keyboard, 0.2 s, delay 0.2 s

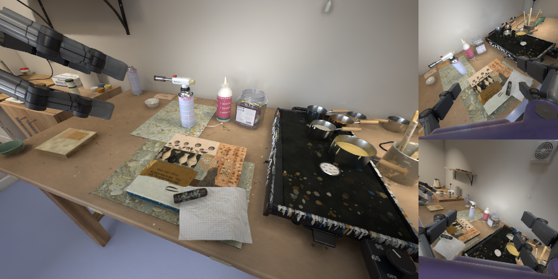R 287 -20 72, -36 7 93, 93 -1 36, 128. L -166 75 253, 59 56 58, 68 4 -74, 123. Camera 429, 0 61 80, 100 0 0

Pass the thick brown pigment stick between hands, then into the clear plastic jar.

L> d17 f31 w7 k2 e2 j7 x74
